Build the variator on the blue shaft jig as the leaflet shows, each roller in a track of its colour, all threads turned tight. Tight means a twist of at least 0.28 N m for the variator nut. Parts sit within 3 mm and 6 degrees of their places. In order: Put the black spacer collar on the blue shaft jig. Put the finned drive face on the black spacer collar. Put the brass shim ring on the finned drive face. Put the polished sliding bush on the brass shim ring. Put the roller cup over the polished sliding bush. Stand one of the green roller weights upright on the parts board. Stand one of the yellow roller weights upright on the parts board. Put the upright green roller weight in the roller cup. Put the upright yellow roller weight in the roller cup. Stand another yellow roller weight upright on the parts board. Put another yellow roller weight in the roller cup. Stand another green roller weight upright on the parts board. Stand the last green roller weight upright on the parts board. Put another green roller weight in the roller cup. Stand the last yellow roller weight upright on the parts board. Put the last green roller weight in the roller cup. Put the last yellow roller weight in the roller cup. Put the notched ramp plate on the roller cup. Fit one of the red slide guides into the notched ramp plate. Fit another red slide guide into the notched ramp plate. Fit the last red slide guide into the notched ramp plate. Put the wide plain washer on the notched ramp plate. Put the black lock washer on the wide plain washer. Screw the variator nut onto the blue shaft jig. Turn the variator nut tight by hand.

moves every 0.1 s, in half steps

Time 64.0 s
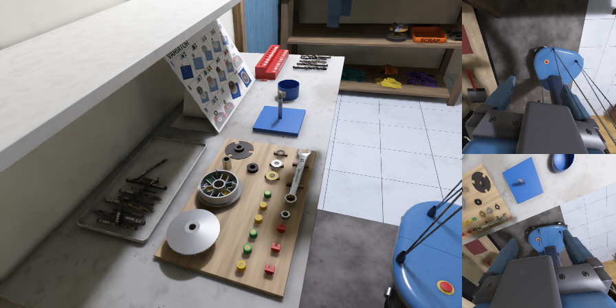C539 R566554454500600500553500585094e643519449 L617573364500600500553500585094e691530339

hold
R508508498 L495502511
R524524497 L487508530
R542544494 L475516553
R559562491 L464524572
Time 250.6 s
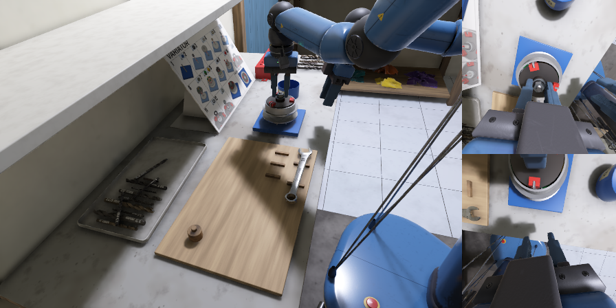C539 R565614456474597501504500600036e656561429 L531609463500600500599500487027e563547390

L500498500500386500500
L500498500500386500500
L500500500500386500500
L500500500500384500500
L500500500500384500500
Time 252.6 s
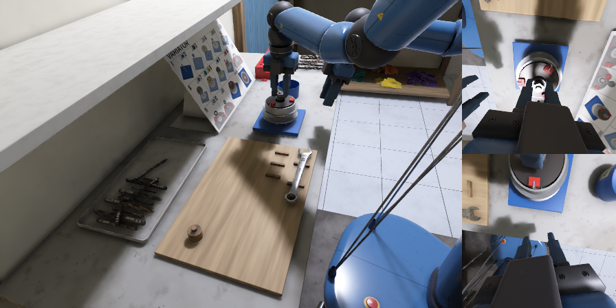C539 R565614456474597501504500600036e656561429 L530609463500600500411500546023e563546390

hold
L500500500
L500500500500506500500
L500500500500544500500
L500500500502584501500
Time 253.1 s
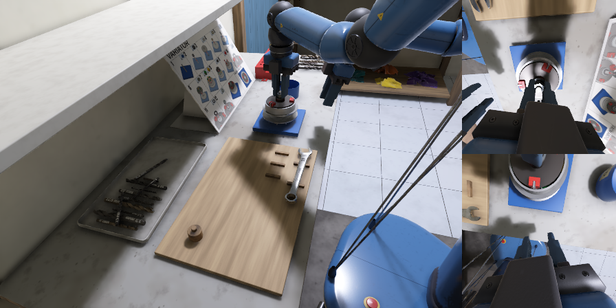C539 R565614456474597501504500600036e656561429 L531609463500600500424500565018e563546390

L500500500502600501500
L500500500500604500500
L500500500500604500500
L500500500500604500500
L500500500500604500500
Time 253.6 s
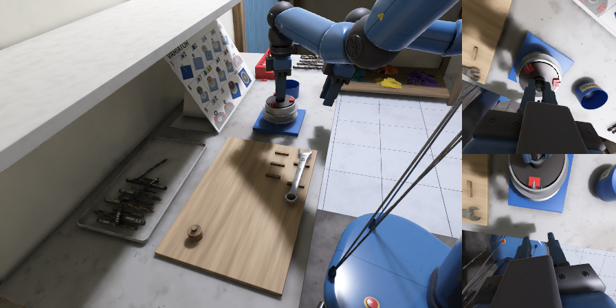C539 R565614456474597501504500600036e656561429 L531609463500600500512500599018e563546390

L500500500500604500500
L500500500500604500500
L500500500500606500500
L500500500502606501500
L500500500502598501500
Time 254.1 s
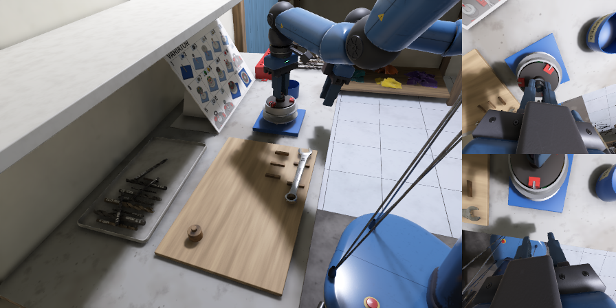C539 R565614456474597501504500600036e656561429 L531609463500600501589500545018e563547389

L500500500500560500500
L500500500500522500500
hold
hold
L500500500500542500500
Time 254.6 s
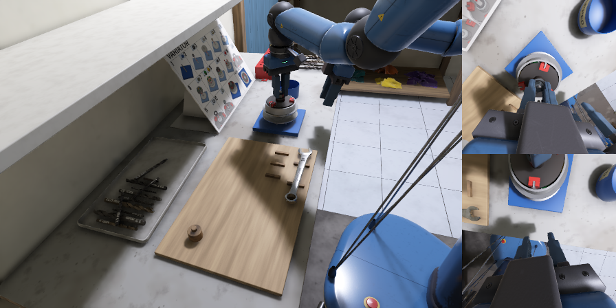C539 R565614456474597501504500600036e656561429 L531609463500600501597500525018e563547389

L500500500500584500500
L500500500500598500500
L500500500500594500500
L500500500500574500500
L500500500500550500500
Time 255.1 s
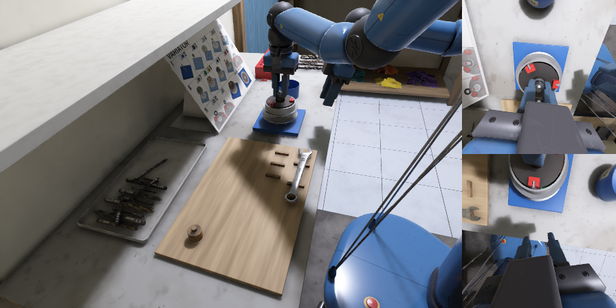C539 R565614456474597501504500600036e656561429 L531609463501600500588500452018e563546390

L500500500500528500500
hold
hold
R500500500500500500540 L500500500500504500540
R500500500500500500540 L500500500500504500540
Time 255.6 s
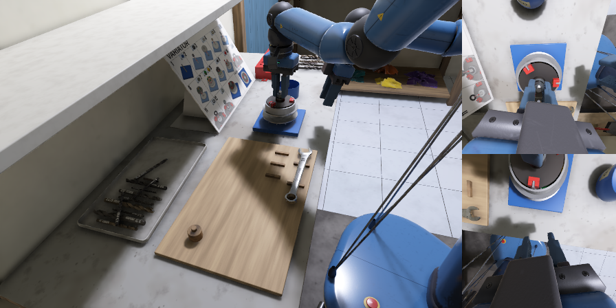C539 R565614456474597501504500600036e656561429 L531609463501600500584500446018e563546390

R500500500500500500540 L500500500500502500540
R500500500500500500540 L500500500500502500540
R500500500500500500540 L500500500502502501540
R500498500500500500536 L500498500500502500540
L500498500500500500533
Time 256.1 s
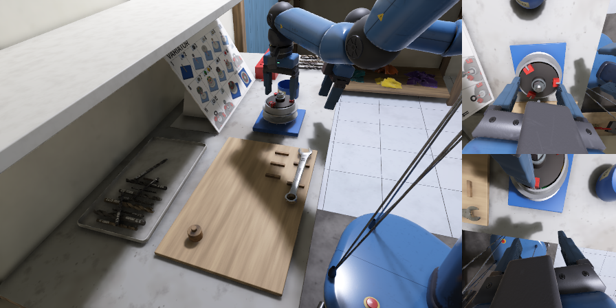C539 R565614456474597501504500600076e656561429 L531609463501600500583500444083e563547389

hold
hold
hold
L500498500
L501480498
L499464497
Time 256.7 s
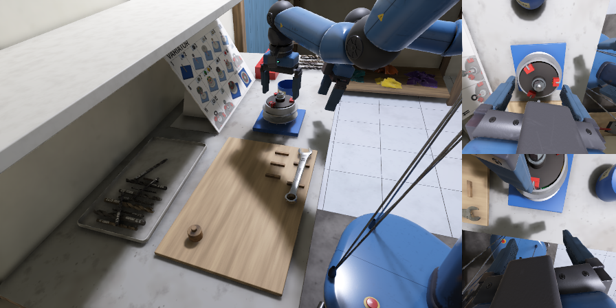C539 R565614456474597501504500600094e655561429 L531607463500600501583500445094e563547389

L488466482
L472474460
R501500498 L454488436
L442498421
L438502413
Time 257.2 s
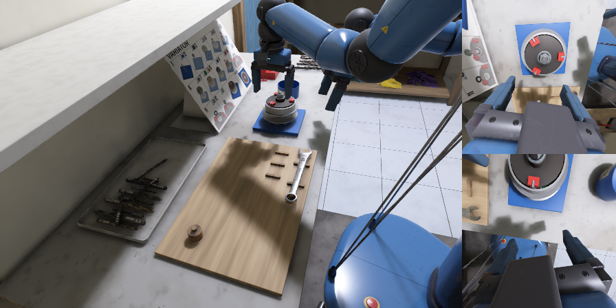C539 R565614456474597501504500600094e656561429 L521602450500600501583500445094e561551381

L440500417
L455500437
L472500460
L486502481
hold
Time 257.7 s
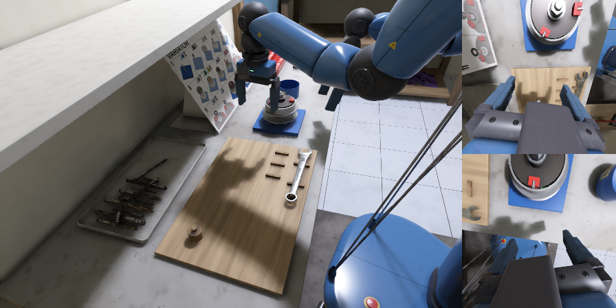C539 R565614456474597501504500600094e656561429 L511602435501600501583500445094e560554373

hold
hold
hold
hold
hold
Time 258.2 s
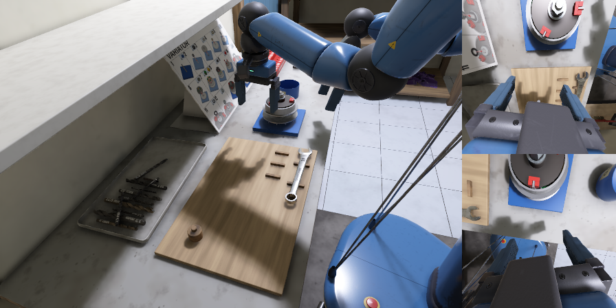C539 R565614456474597501504500600094e656561429 L511602435500600501583500445094e560554373

hold
hold
hold
hold
hold
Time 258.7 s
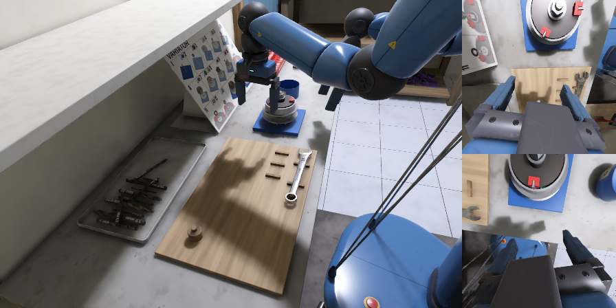C539 R565614456474597501504500600094e656561429 L511602435500600501583500445094e560554373

done
